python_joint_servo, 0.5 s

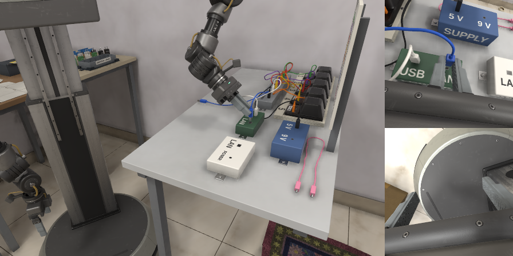R joints 3 1 -115 21 -2 -19 32, 55 -171 453, 0 0 -100, -99 11 -1, 110. L joints 20 73 -98 115 62 -57 -105, 354 548 876, 64 44 -63, 56 -83 0, 13. Torso joints 858. Base. Camera 958 64 1239, -79 37 -48, 44 89 -4
right.servo_j([0.051, 0.016, -2.012, 0.367, -0.039, -0.336, 0.564])
right.gripper.move(0.110)
left.servo_j([0.349, 1.279, -1.715, 2.002, 1.074, -0.995, -1.839])
left.gripper.move(0.013)
torso.move(0.858)
base.move(0.000, 0.000, 0.000)

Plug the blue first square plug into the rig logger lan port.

left.servo_j([0.338, 1.251, -1.715, 1.954, 1.068, -0.983, -1.817])
left.gripper.move(0.000)
